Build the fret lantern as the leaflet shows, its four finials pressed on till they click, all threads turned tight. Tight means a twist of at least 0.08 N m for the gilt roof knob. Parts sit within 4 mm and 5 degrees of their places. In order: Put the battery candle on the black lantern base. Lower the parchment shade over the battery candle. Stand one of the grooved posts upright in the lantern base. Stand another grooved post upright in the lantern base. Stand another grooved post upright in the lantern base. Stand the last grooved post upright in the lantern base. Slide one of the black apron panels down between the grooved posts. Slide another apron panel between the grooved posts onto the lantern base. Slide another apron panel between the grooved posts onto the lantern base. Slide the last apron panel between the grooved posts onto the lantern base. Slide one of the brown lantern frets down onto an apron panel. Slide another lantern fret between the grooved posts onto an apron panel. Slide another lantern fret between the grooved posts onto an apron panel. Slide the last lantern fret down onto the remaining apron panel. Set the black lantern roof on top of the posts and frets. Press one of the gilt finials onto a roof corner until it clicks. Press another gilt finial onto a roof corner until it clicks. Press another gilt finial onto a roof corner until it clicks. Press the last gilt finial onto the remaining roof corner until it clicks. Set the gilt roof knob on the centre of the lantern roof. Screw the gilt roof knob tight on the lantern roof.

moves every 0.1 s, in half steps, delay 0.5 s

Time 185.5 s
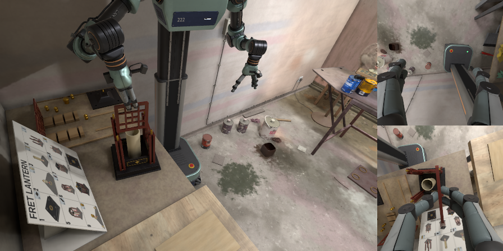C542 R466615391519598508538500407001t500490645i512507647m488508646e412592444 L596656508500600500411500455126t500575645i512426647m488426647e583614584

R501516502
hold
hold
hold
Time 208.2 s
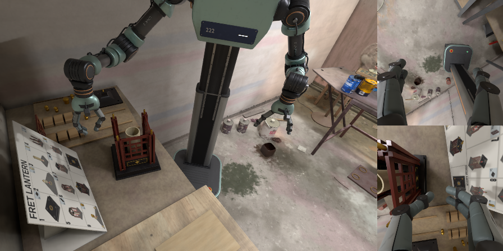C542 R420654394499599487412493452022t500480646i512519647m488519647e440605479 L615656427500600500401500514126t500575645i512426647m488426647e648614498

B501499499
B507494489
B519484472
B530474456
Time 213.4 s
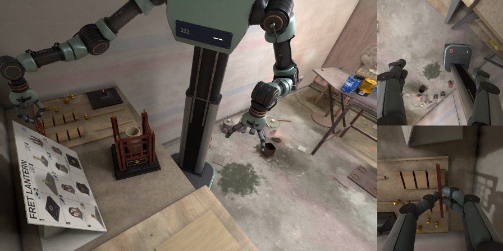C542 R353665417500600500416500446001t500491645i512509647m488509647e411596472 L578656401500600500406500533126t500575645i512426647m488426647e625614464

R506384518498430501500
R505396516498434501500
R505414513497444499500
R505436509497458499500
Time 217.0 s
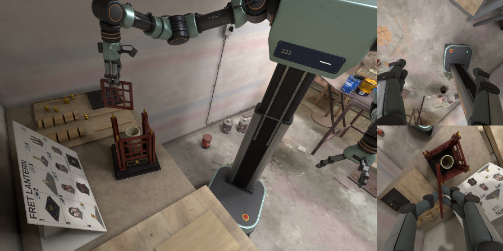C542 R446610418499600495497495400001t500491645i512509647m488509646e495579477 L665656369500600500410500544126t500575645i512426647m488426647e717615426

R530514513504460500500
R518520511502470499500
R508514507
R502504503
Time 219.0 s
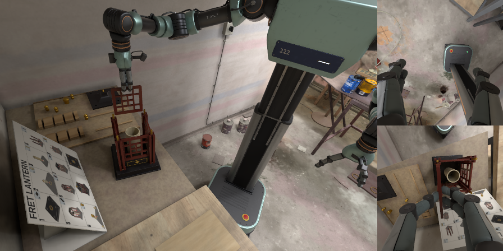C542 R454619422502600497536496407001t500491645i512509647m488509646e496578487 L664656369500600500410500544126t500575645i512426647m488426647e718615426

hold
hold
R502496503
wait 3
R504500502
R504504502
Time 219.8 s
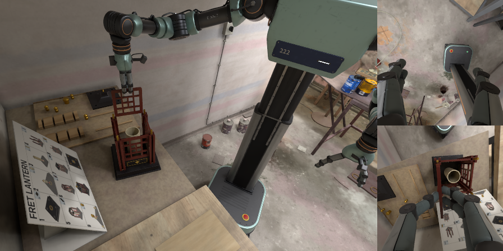C542 R454620422502600497537496407001t500491645i512509647m488509646e497579487 L664656369500600500410500544126t500575645i512426647m488426647e717615426

R504506500
R504506500
R503508501
R501508502
R503508501
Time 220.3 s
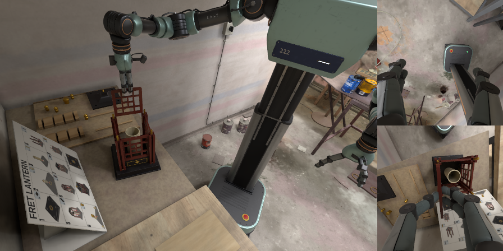C542 R454621422502600497536496407001t500491645i512509647m488509646e497579488 L664656369500600500410500544126t500575645i512426647m488426647e717615426

R504506502498500501500
R504506502
R504506502
R503506501
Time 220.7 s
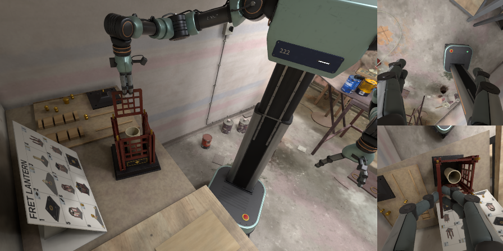C542 R454623422502600497537496407001t500491645i512509647m488509646e497580488 L664656369500600500410500544126t500575645i512426647m488426647e717615426

hold
hold
hold
R504514502
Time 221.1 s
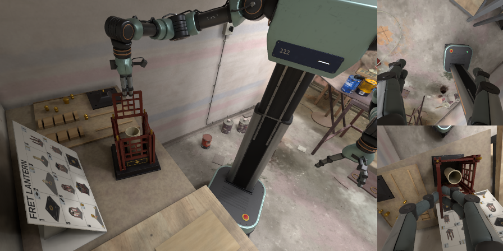C542 R454625422502600496537496407001t500491645i512509647m488509646e497580488 L664656369500600500410500544126t500575645i512426647m488426647e717615426

R504534502
R504544502
R503544501
R503544501
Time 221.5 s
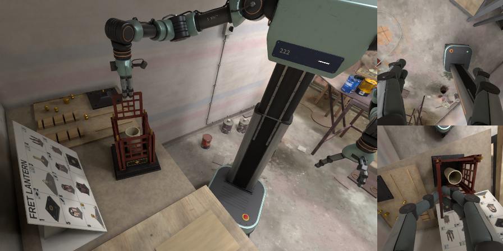C542 R454626422502600496537496407001t500491645i512509647m488509646e498580488 L664656369500600500410500544126t500575645i512426647m488426647e717615426

R503546501
R503546501
R503546501500500500500
R503544501
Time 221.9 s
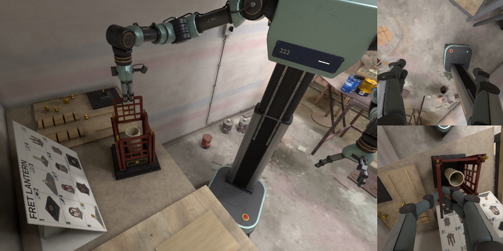C542 R454632422502600496537496407001t500491645i512509647m488509646e499583488 L664656369500600500410500544126t500575645i512426647m488426647e717615426

R503542501
R503532501
R503526501
R504518502
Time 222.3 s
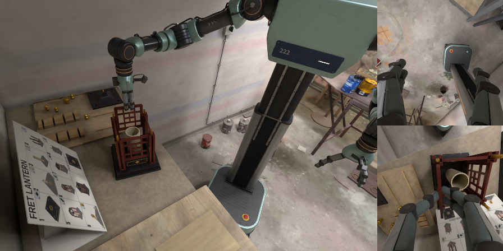C542 R454643422502600496537496407001t500491645i512509647m488509646e502589486 L664656369500600500410500544126t500575645i512426647m488426647e717615426

R504514502
hold
R503500501
hold
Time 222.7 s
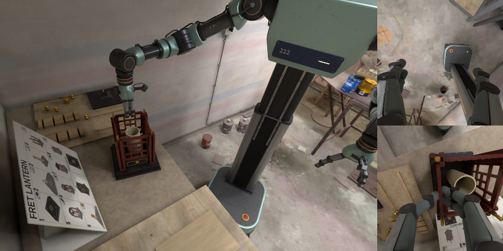C542 R454652421502600496537496407001t500491645i512509647m488509646e504593484 L664656369500600500410500544126t500575645i512426647m488426647e717615426

hold
R501500502t500506497i500495498m500495498
Rt500501500i500499500m500499500
Rt500498500i500501500m500501500
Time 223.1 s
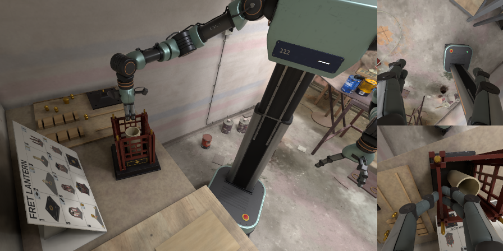C542 R454655422502600496537496407001t500491645i512509647m488509646e505594484 L664656369500600500410500544126t500575645i512426647m488426647e718615426

R503498501t500497500i500503500m500503500
Rt500496500i500504500m500504500
R501492502t500495500i500506500m500506500
R501478502i500504500m500503500
R504462502t500497499i500503499m500502500
R504448502t500490499i500510499m500509500
R504444502t500482500i500518500m500518500
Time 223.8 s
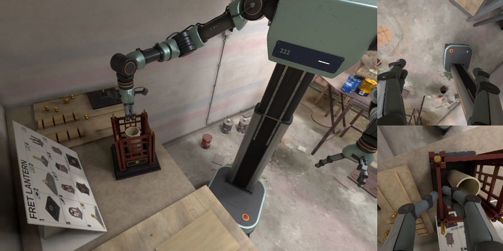C542 R454655422502600496537496407006t500488646i512511647m488511646e505595483 L664656369500600500410500544126t500575645i512426647m488426647e717615426

R501450502
R500458500t500489500
R503474501
hold
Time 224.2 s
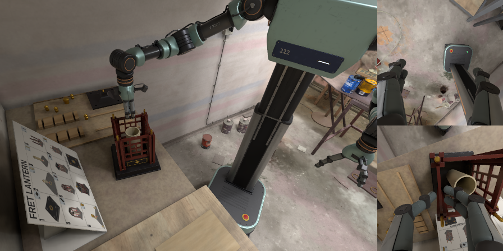C542 R454650422502600496537496407015t500484645i512516647m488515646e504593484 L664656369500600500410500544126t500575645i512426647m488426647e717615426

hold
hold
B501497497
B503488490
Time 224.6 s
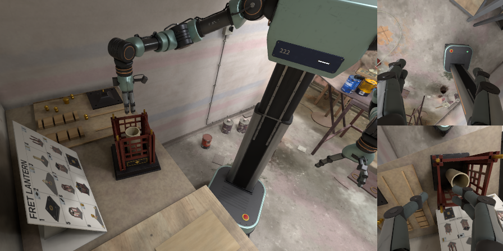C542 R454641422502600496537496407049t500466645i512532647m488532646e501588486 L664656369500600500410500544126t500575645i512426647m488426647e717615426

B506475480
R493502504 B509461470
B512451463
B513444457
B514439452
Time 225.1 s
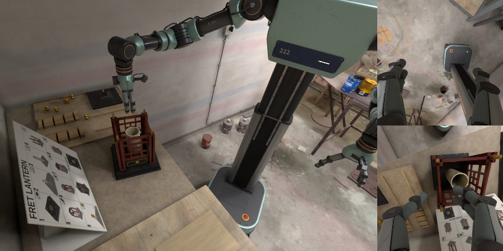C542 R454640422502600496536496407051t500465645i512533647m488533646e501587487 L664656369500600500410500544126t500575645i512426647m488426647e717615426

B514438451
B513440452
B511446457
B510454464
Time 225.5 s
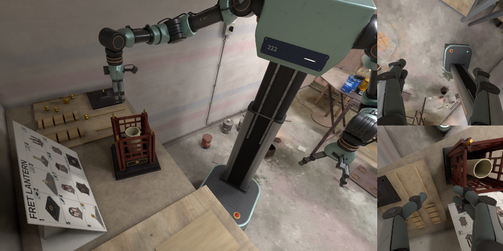C542 R437640440501600496529496404051t500465645i512533647m488533646e489588501 L643656370500600500414500551126t500575645i512426647m488426647e699615422

B509464471
B506477481
B502491492
hold
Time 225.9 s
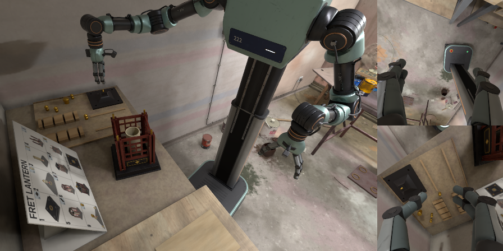C542 R409641475502600496515496401051t500465645i512533647m488533646e470587528 L602656377501600500422500563126t500575645i512426647m488426647e667615420

hold
hold
hold
hold
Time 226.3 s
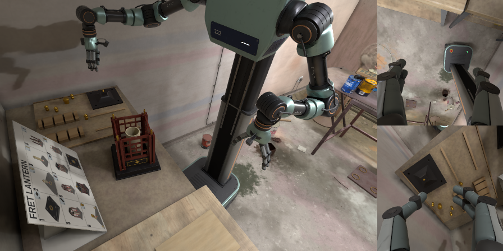C542 R394641499502600495506495400051t500465645i512533647m488533646e460587546 L578656384501600500428501570126t500575645i512426647m488426647e648614420

hold
hold
hold
hold
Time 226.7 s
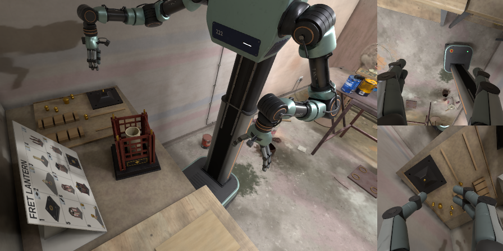C542 R397639498501600496506496400051t500465645i512533647m488533646e460587546 L580656383500600500429500570126t500575645i512426647m488426647e648614420

R503516510501492502500
R497542523501482502500
R494570534503472501500
R492586539503466501500
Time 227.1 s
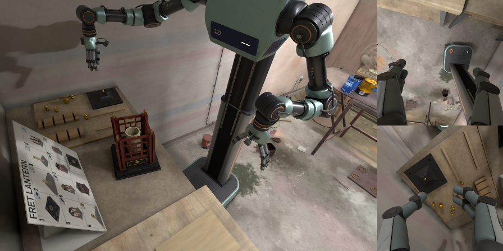C542 R394641499501600496506496400051t500465645i512533647m488533646e460588546 L578656384501600500429500570126t500575645i512426647m488426647e647615420

R493598543503460501500
R493598543502460503500
R495594540503464505500
R496586533502470503500
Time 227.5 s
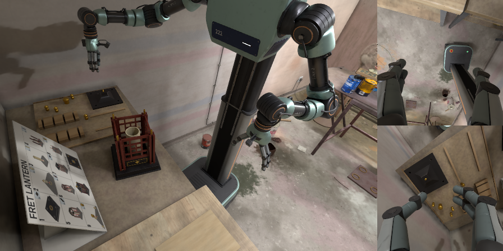C542 R395645501501600496512496401051t500465645i512533647m488533646e461588546 L579656383500600500429500570126t500575645i512426647m488426647e647615420

R498564520501480502500
R500544512501490502500
R500520504501496502500
hold
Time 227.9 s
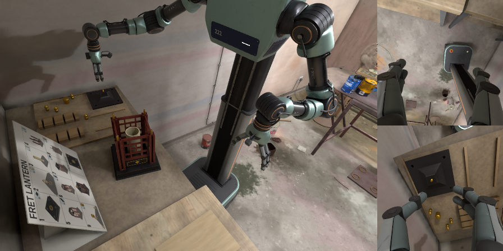C542 R392665510501600498538498408051t500465645i512533647m488533646e464595543 L578656383500600500429500570126t500575645i512426647m488426647e647615420

hold
hold
R503512505502500499500
R502528508502498499500t500504500i500495500m500496500
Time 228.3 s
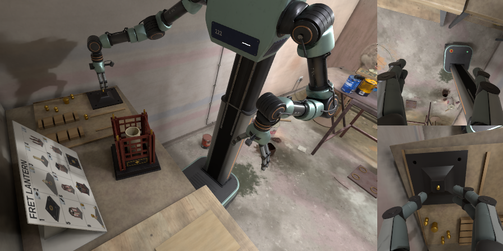C542 R391680515500600499552499415051t500465645i512533647m488533646e465599537 L578656383500600500429500570126t500575645i512426647m488426647e647615420

R502536503t500505500m500495500
R501536502i500494500
R503532501t500505500i500494500m500495500
R503528501t500505500i500494500m500495500
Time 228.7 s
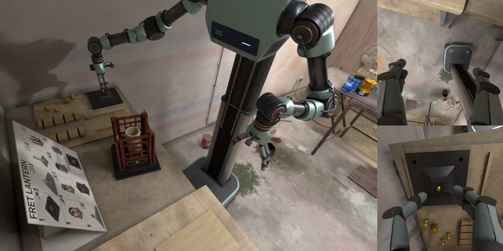C542 R391681515500600499553500415051t500465645i512533647m488533646e465599536 L579656383500600500429500570126t500575645i512426647m488426647e647615420

R503516501t500505500i500494500m500495500
R503506501t500505500i500499500m500495500
Rt500504500m500495500
Rt500499500m500495500
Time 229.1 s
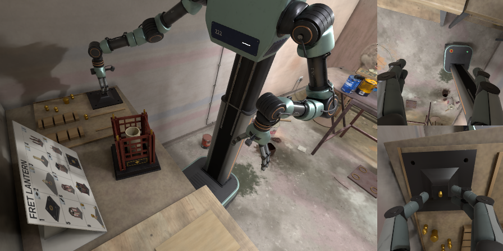C542 R391688516501600500554500416043t500469645i512529647m488529646e464601531 L578656383500600500429500570126t500575645i512426647m488426647e647615420

Rt500509497i500490497m500494498
Rt500519493i500483495m500486495
Rt500527488i500478492m500481492
R502498499t500526489i500480493m500481493
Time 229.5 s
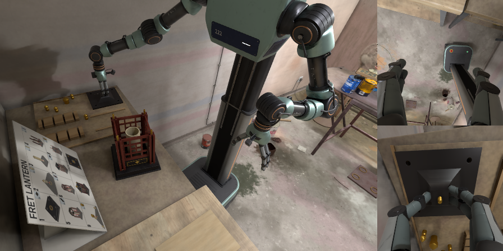C542 R391693516501600500554500416032t500474645i512524647m488524646e463601527 L578656383500600500429500570126t500575645i512426647m488426647e647615420

R502486499t500526489i500479493m500481493
R502464499
R504440495501504502500
R513420483500510500500
R523406468497516499500
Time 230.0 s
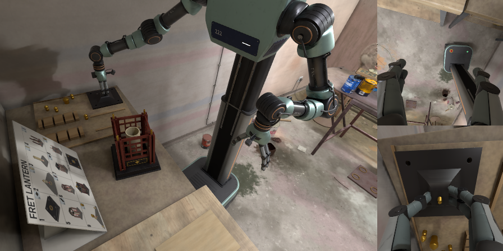C542 R391693516500600500554500416028t500476645i512522646m488522646e463601527 L578656383500600500429500570126t500575645i512426647m488426647e647615420

R533394453497524499500
R540388442497528499500
R542386437497530499500
R543388434496532498500
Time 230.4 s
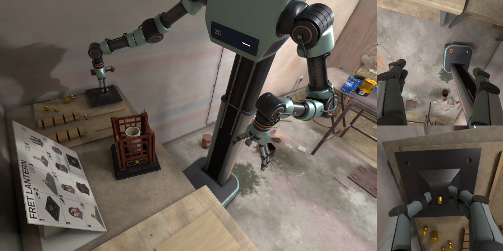C542 R391687515500600501553500415028t500477645i512522647m488522646e465601532 L578656383500600500429500570126t500575645i512426647m488426647e647615420

R542392437496532498500
R540392438497532499500
R538396439497532499500
R534412448495528499500
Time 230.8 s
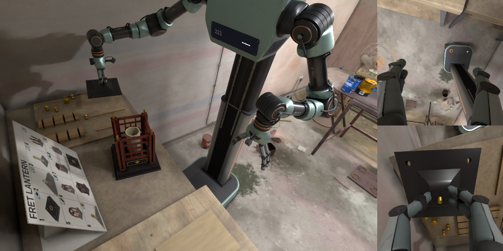C542 R397666507500600499539499408028t500477645i512522647m488522646e467596545 L578656384500600500429500570126t500575645i512426647m488426647e647615420

R526434462497520499500
R517458477499512498500
R508482491
R503494498
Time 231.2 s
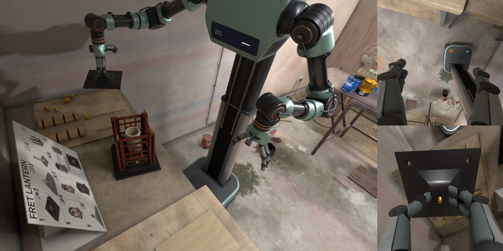C542 R406644493500600498516498401028t500477645i512522647m488522646e464590549 L578656383500600500429500570126t500575645i512426647m488426647e647615420

hold
hold
hold
hold
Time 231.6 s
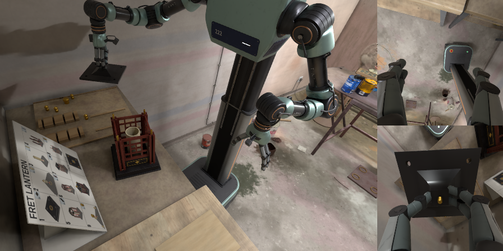C542 R411630484500600496501496400028t500477645i512522647m488522646e461589546 L579656383500600500429500570126t500575645i512426647m488426647e647615420

R503496498
hold
hold
hold
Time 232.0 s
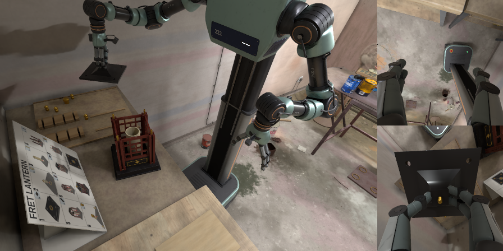C542 R411629484501600496500496400028t500477645i512522647m488522646e461589545 L578656383500600500429500570126t500575645i512426647m488426647e647615420

B500500503
B499502514
B498504529
B496507543
B495508554
B495510564
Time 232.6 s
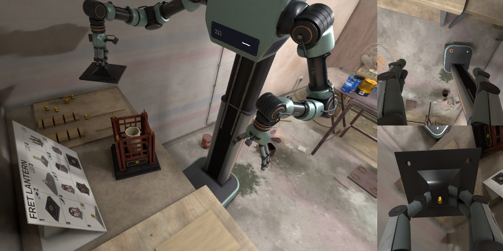C542 R411630484501600496500496400028t500477645i512522647m488522646e461590545 L578656383500600500429500570126t500575645i512426647m488426647e647615420

B495511571
B494511573
B493510572
R502496503498500501500 B494510569
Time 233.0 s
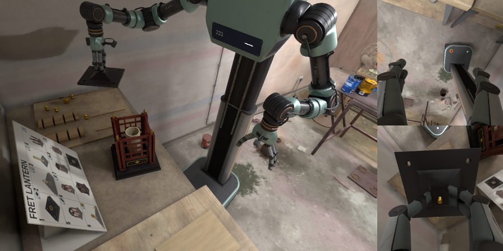C542 R413630471501600496508496400028t500477645i512522647m488522646e458590536 L587656384501600500423501564126t500575645i512426647m488426647e653615426

B495509562
B496508552
B497506539
B498504525
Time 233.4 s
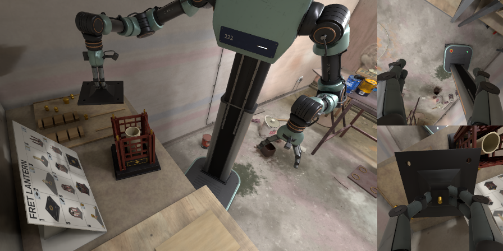C542 R424629437502600496528496404028t500477645i512522647m488522646e455590510 L612656387500600500412500547126t500575645i512426647m488426647e668615441

hold
hold
R501498506 B500500500
R521496509500504500500
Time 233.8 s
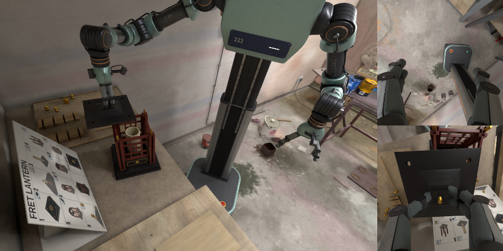C542 R439629409502600496545496411028t500477645i512522647m488522646e456589487 L634656395500600500405500530126t500575645i512426647m488426647e678615458

R545494511503510501500
R565498513505514504500
R572504516505516504500
R556512514504514502500
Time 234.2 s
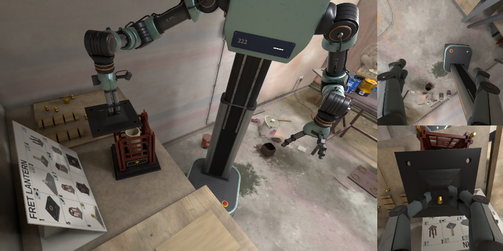C542 R444629403503600496549496413028t500477645i512522647m488522646e457590481 L638656397500600500403500526126t500575645i512426647m488426647e680615463

R534516511503508501500
R515510505
R504502502
hold
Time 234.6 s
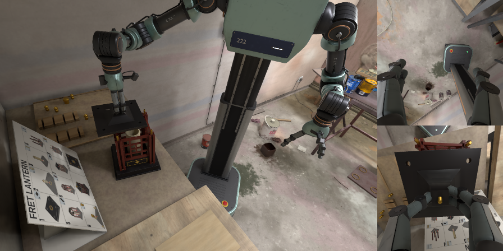C542 R451630405501600498544498410028t500477645i512522647m488522646e458591482 L638656397500600500403500526126t500575645i512426647m488426647e680615463

hold
hold
R504496502
R506500503499500498500
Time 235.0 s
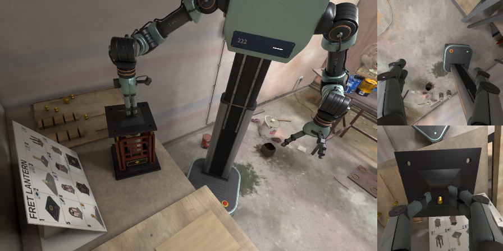C542 R460633406500600500538500407028t500477645i512522647m488522646e462596483 L639656397500600500403500526126t500575645i512426647m488426647e680615463

R509504504t500525490i500478492
R508504502499500498500
R505504501499498498500
R504506502
R504508502
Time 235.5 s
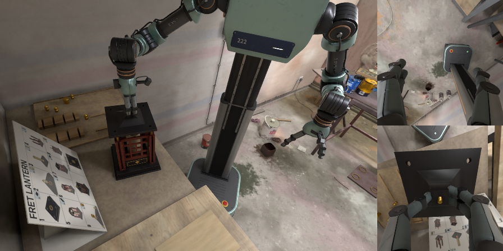C542 R460633406500600500538500407028t500477645i512522647m488522646e462597483 L638656397500600500403500526126t500575645i512426647m488426647e680615463

R503508501
R501506502
R502506503
R502506503
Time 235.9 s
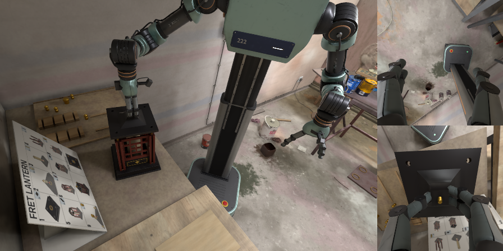C542 R461635406502600499538499408028t500477645i512522647m488522646e463597484 L638656397500600500403500526126t500575645i512426647m488426647e680615463

R502508503
R501508502
R503506501
R503506501
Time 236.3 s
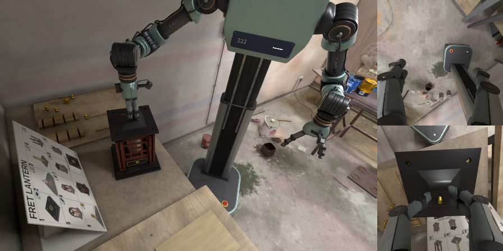C542 R461637406502600499539499408028t500477645i512522647m488522646e464598484 L638656397500600500403500526126t500575645i512426647m488426647e680615463

R502506503
R502504503
hold
hold
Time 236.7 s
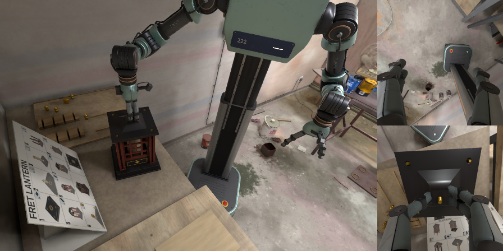C542 R461640407502600499539499408028t500477645i512522647m488522646e465600484 L638656397500600500403500526126t500575645i512426647m488426647e680615463

hold
R503498501t500513496i500489496m500490497
R503500501t500501500i500499500m500499500
R501498502t500499500i500501500m500502500
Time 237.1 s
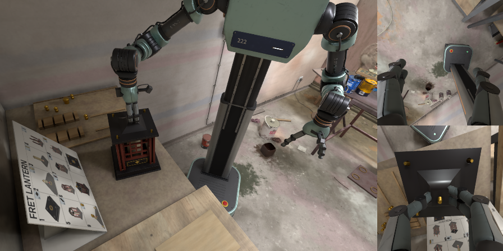C542 R461642407502600499539499408028t500477645i512522647m488522646e466601485 L638656397500600500403500526126t500575645i512426647m488426647e680615463

Rt500498500i500503500m500503500
R501496502t500497500i500504500m500504500
R501492502t500495500i500507500m500505500
R502478503t500495500i500505500
R502460503t500501500i500500499m500499500
